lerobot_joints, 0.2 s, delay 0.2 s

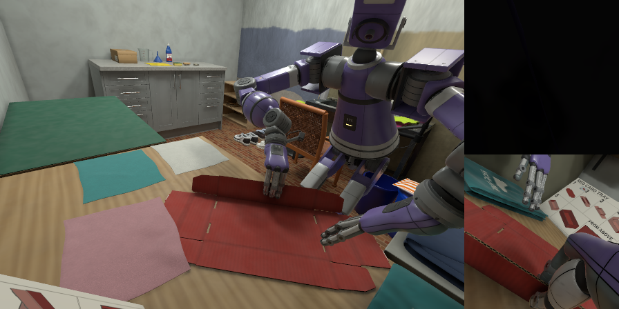R joints 99 28 -90 105 32 -43 48, 524 82 37, 18 20 -96, 66 71 27, 0, tips 15 37 125, 22 52 126, 4 53 126, -13 53 122. L joints 98 48 -50 63 83 -98 -75, 563 372 97, -3 34 -94, -8 93 34, 30, tips 56 -104 75, 27 -144 97, 4 -153 102, -17 -144 100. Torso joints 374. Base. Camera 934 393 406, -54 -70 -46, -81 57 8
{"right_j1.pos": 98.7, "right_j2.pos": 28.4, "right_j3.pos": -89.8, "right_j4.pos": 105.3, "right_j5.pos": 32.5, "right_j6.pos": -42.9, "right_j7.pos": 48.2, "right_grip.pos": 0, "right_thumb_x.pos": 15.3, "right_thumb_y.pos": 37.3, "right_thumb_z.pos": 125.3, "right_index_x.pos": 21.5, "right_index_y.pos": 52.4, "right_index_z.pos": 126.3, "right_middle_x.pos": 4.0, "right_middle_y.pos": 53.1, "right_middle_z.pos": 126.1, "right_ring_x.pos": -12.7, "right_ring_y.pos": 53.1, "right_ring_z.pos": 122.2, "left_j1.pos": 97.8, "left_j2.pos": 48.5, "left_j3.pos": -50.4, "left_j4.pos": 63.0, "left_j5.pos": 82.9, "left_j6.pos": -98.1, "left_j7.pos": -75.2, "left_grip.pos": 31, "left_thumb_x.pos": 55.8, "left_thumb_y.pos": -103.7, "left_thumb_z.pos": 74.6, "left_index_x.pos": 26.7, "left_index_y.pos": -143.5, "left_index_z.pos": 96.8, "left_middle_x.pos": 4.0, "left_middle_y.pos": -153.0, "left_middle_z.pos": 101.5, "left_ring_x.pos": -17.2, "left_ring_y.pos": -143.6, "left_ring_z.pos": 99.5, "t1.pos": 374.3, "forward.pos": 0.0, "left.pos": 0.0, "turn_left.pos": 0.0}

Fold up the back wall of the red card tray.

{"right_j1.pos": 98.7, "right_j2.pos": 28.4, "right_j3.pos": -89.8, "right_j4.pos": 105.3, "right_j5.pos": 32.5, "right_j6.pos": -42.9, "right_j7.pos": 48.2, "right_grip.pos": 1, "right_thumb_x.pos": 19.0, "right_thumb_y.pos": 67.6, "right_thumb_z.pos": 110.3, "right_index_x.pos": 19.8, "right_index_y.pos": 36.2, "right_index_z.pos": 118.5, "right_middle_x.pos": 5.0, "right_middle_y.pos": 45.3, "right_middle_z.pos": 121.1, "right_ring_x.pos": -12.0, "right_ring_y.pos": 45.9, "right_ring_z.pos": 120.6, "left_j1.pos": 97.7, "left_j2.pos": 48.5, "left_j3.pos": -50.4, "left_j4.pos": 63.0, "left_j5.pos": 82.9, "left_j6.pos": -98.1, "left_j7.pos": -75.2, "left_grip.pos": 31, "left_thumb_x.pos": 55.9, "left_thumb_y.pos": -104.2, "left_thumb_z.pos": 74.9, "left_index_x.pos": 26.8, "left_index_y.pos": -142.7, "left_index_z.pos": 97.2, "left_middle_x.pos": 4.0, "left_middle_y.pos": -153.0, "left_middle_z.pos": 101.5, "left_ring_x.pos": -17.4, "left_ring_y.pos": -145.6, "left_ring_z.pos": 96.6, "t1.pos": 374.3, "forward.pos": 0.1, "left.pos": 0.1, "turn_left.pos": 0.0}
